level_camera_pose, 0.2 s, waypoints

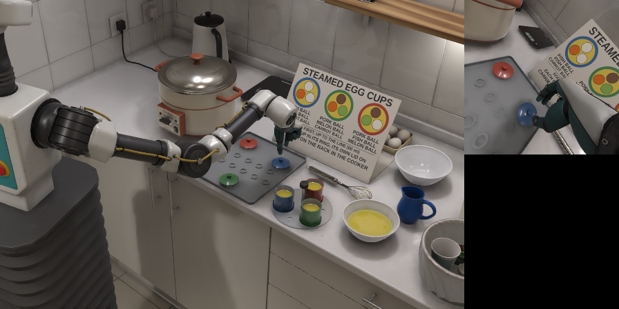R 166 1156 1629, 0 100 0, 30 0 95, 30, tips 15 23 125, 24 68 126, 6 69 125, -10 40 66, -22 39 60. Base. Camera 1236, 0 59 81, 100 0 0
R542789657500600500530500595030t500500500i500500500m500500500r500500500l500500500 B500500500

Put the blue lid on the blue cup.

R542792657500600500530500595027t500502500i499500500m500499500l501500499 B500501500
